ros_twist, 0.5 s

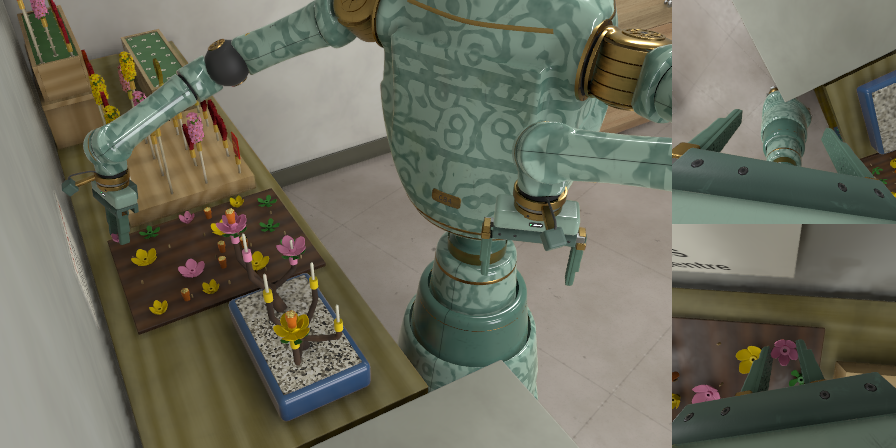R 474 -604 65, 17 -2 -98, -16 -99 0, 33. L 294 221 261, 0 0 -100, 41 -91 0, 110. Base. Camera 1011 473 949, -59 -51 -63, -62 79 -6

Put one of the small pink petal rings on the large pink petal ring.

right_twist: {linear: {x: -0.080, y: 0.185, z: 0.120}, angular: {x: 0.00, y: 0.00, z: -0.15}}
right_gripper: {position: 0.031}
left_twist: {linear: {x: 0.000, y: 0.000, z: 0.000}, angular: {x: 0.00, y: 0.00, z: 0.00}}
left_gripper: {position: 0.110}
cmd_vel: {linear: {x: 0.000, y: 0.000}, angular: {z: 0.000}}
